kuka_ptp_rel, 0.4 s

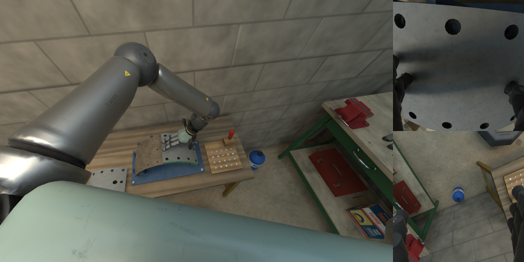R joints 134 -12 93 116 75 41 72, 358 -492 1359, 0 0 -100, 0 100 0, 126, tips 0 -75 145, 23 74 147, 0 74 147, -23 74 147. L joints 94 0 -137 85 -71 14 -77, 457 166 975, -17 44 -88, 32 -82 -47, 115, tips 0 68 145, 23 -80 145, 0 -65 146, -23 -79 144. Torso joints 936. Base. Head 10 56. Camera 125 11 1650, 55 10 -83, 17 -98 0

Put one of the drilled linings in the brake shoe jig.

R: PTP_REL {A1 0.03, A2 -0.04, A3 -0.10, A4 0.13, A5 0.00, A6 0.02, A7 -0.13}
L: PTP_REL {A1 2.02, A2 -0.44, A3 1.45, A4 0.95, A5 -1.48, A6 1.56, A7 0.33}
L: GRIP(125.8)
L: SET_thumb({thumb_x 0.0, thumb_y 6.6, thumb_z 0.0})
L: SET_index({index_x 0.0, index_y -20.3, index_z -13.7})
L: SET_middle({middle_x 0.0, middle_y -7.5, middle_z -0.4})
L: SET_ring({ring_x 0.0, ring_y -20.3, ring_z -12.4})
